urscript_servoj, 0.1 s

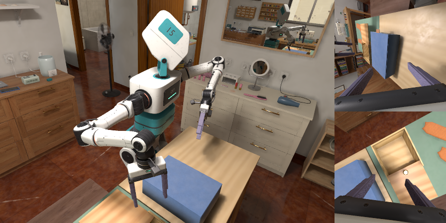R joints 101 96 -83 98 -90 100 -136, 357 -571 232, 14 -2 -99, -68 -73 -8, 104. L joints 116 37 -120 130 81 -19 -69, 360 -53 212, 14 -74 -66, -14 64 -75, 121. Torso joints 351. Base. Camera 625 -1032 924, -38 78 -50, 88 47 6
servoj([1.7582, 1.6840, -1.4436, 1.7029, -1.5754, 1.7403, -2.3742]) # right
rq_move(48) # right
servoj([2.0180, 0.6407, -2.0936, 2.2690, 1.4195, -0.3263, -1.2066]) # left
rq_move(13) # left
set_torso([0.351])
set_base([0.000, 0.000, 0.0000])

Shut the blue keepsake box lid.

servoj([1.7574, 1.6846, -1.4444, 1.7039, -1.5754, 1.7388, -2.3738]) # right
servoj([2.0754, 0.6573, -2.0993, 2.2551, 1.6092, -0.3638, -1.3721]) # left
rq_move(0) # left
set_base([0.000, 0.000, 0.0001])
